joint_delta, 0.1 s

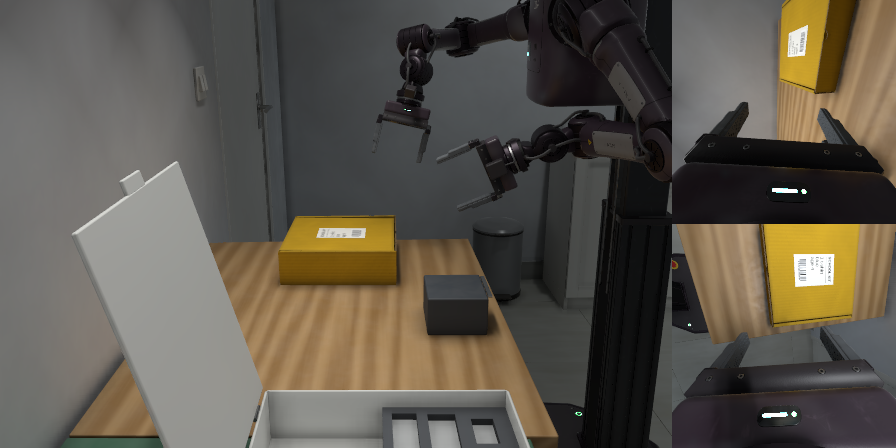R joints 73 54 -80 122 -73 -17 59, 429 -127 246, 23 23 -95, 97 4 24, 103. L joints -27 44 -69 138 72 -12 -93, 305 125 230, 91 -6 -41, -41 2 -91, 101. Torso joints 842. Base. Camera 381 1472 554, 12 -95 -29, -99 -12 -3

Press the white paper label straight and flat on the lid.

R500499500496501501497503 L539511462498528489507504 B500500500
